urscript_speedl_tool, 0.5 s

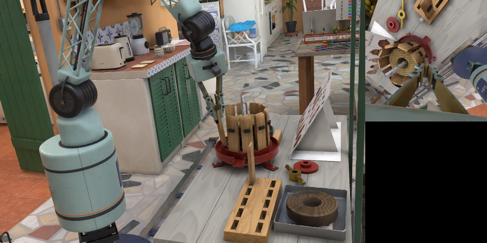R 73 451 1349, 11 97 23, -96 16 -22, 11. Base. Camera 690, -4 33 94, 99 13 0

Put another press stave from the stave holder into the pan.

speedl(in_tool([0.000, -0.009, 0.008, -0.01, 0.00, 0.00]), a=5)
rq_move(255)
set_base([0.000, 0.000, 0.000])
